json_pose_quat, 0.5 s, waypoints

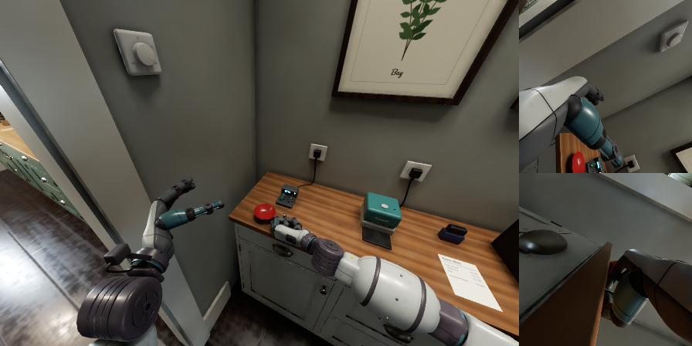R 673 -297 28, 92 -35 -18, 35 94 0, 0, tips 24 41 133, 28 69 135, 8 55 84. L 585 9 311, 49 -87 8, -87 -49 4, 119, tips 21 13 152, 30 -130 154, 6 -130 154. Camera 194 -28 607, 80 -26 -54, -31 -95 0
{"right": {"position": [0.673, -0.297, 0.028], "rotation": [0.631, 0.137, 0.755, -0.115], "gripper": 0.000, "thumb": [0.024, 0.041, 0.133], "index": [0.028, 0.069, 0.135], "middle": [0.008, 0.055, 0.084]}, "left": {"position": [0.585, 0.009, 0.311], "rotation": [0.382, 0.592, -0.331, 0.628], "gripper": 0.119, "thumb": [0.021, 0.013, 0.152], "index": [0.030, -0.130, 0.154], "middle": [0.006, -0.130, 0.154]}}

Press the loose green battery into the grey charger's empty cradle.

{"right": {"position": [0.684, -0.306, 0.068], "rotation": [0.529, 0.197, 0.820, -0.094], "thumb": [0.025, 0.046, 0.131], "index": [0.028, 0.065, 0.133], "middle": [0.008, 0.056, 0.078]}, "left": {"position": [0.585, 0.010, 0.311]}}
